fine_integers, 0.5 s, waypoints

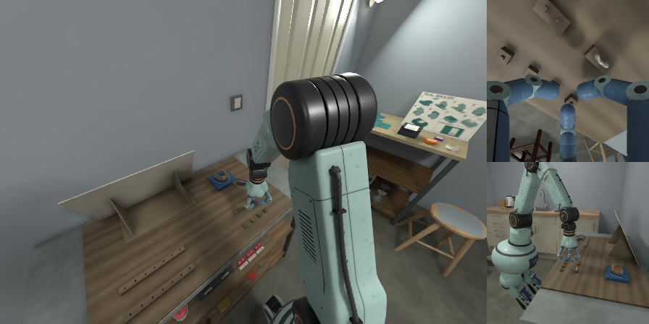R 354 -177 64, 0 0 -100, 19 -98 0, 22, tips 0 -19 133, 17 10 133, -17 9 132. Base. Camera 40 155 650, 60 -51 -61, -64 -77 0
35388,-17683,6402,31243,3042,45,2241,0,-1919,13284,1651,1002,13273,-1660,946,13245,0,0,0

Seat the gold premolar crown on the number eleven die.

32037,-17381,3605,31420,45,-138,2233,0,-1975,13285,1639,1001,13279,-1647,943,13251,-13,10,0
